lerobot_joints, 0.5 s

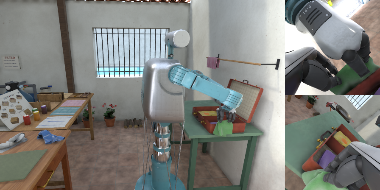R joints 71 25 -94 81 98 -44 -45, 450 -24 127, 0 0 -100, 0 100 0, 1, tips 15 32 125, 21 49 125, 4 48 125. L joints 79 2 -111 44 -47 44 111, 522 -36 127, 0 0 -100, 0 100 0, 0, tips 17 -36 125, 21 -51 125, 2 -49 125. Torso joints 400. Base. Camera -260 -1191 682, 8 96 -27, 100 -8 0
{"right_j1.pos": 71.0, "right_j2.pos": 24.9, "right_j3.pos": -93.9, "right_j4.pos": 80.6, "right_j5.pos": 97.8, "right_j6.pos": -44.1, "right_j7.pos": -45.2, "right_grip.pos": 1, "right_thumb_x.pos": 14.8, "right_thumb_y.pos": 32.1, "right_thumb_z.pos": 124.6, "right_index_x.pos": 21.1, "right_index_y.pos": 48.5, "right_index_z.pos": 125.1, "right_middle_x.pos": 3.9, "right_middle_y.pos": 48.2, "right_middle_z.pos": 125.2, "left_j1.pos": 79.4, "left_j2.pos": 1.9, "left_j3.pos": -110.5, "left_j4.pos": 44.2, "left_j5.pos": -46.9, "left_j6.pos": 44.4, "left_j7.pos": 110.8, "left_grip.pos": 0, "left_thumb_x.pos": 16.5, "left_thumb_y.pos": -35.6, "left_thumb_z.pos": 124.6, "left_index_x.pos": 21.5, "left_index_y.pos": -51.0, "left_index_z.pos": 125.5, "left_middle_x.pos": 2.3, "left_middle_y.pos": -48.9, "left_middle_z.pos": 124.8, "t1.pos": 400.2, "forward.pos": 0.0, "left.pos": 0.0, "turn_left.pos": 0.0}

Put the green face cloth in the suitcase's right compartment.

{"right_j1.pos": 70.6, "right_j2.pos": 16.1, "right_j3.pos": -95.5, "right_j4.pos": 74.0, "right_j5.pos": 96.3, "right_j6.pos": -42.2, "right_j7.pos": -42.3, "right_grip.pos": 0, "right_thumb_x.pos": 18.2, "right_thumb_y.pos": 62.3, "right_thumb_z.pos": 112.6, "right_index_x.pos": 18.6, "right_index_y.pos": 28.5, "right_index_z.pos": 115.1, "right_middle_x.pos": 5.0, "right_middle_y.pos": 39.1, "right_middle_z.pos": 120.7, "left_j1.pos": 79.1, "left_j2.pos": 10.0, "left_j3.pos": -110.2, "left_j4.pos": 50.3, "left_j5.pos": -47.0, "left_j6.pos": 43.9, "left_j7.pos": 107.5, "left_grip.pos": 0, "left_thumb_x.pos": 18.0, "left_thumb_y.pos": -64.8, "left_thumb_z.pos": 111.5, "left_index_x.pos": 19.1, "left_index_y.pos": -32.6, "left_index_z.pos": 116.4, "left_middle_x.pos": 4.6, "left_middle_y.pos": -40.4, "left_middle_z.pos": 120.0, "t1.pos": 400.4, "forward.pos": 0.0, "left.pos": 0.1, "turn_left.pos": 0.0}
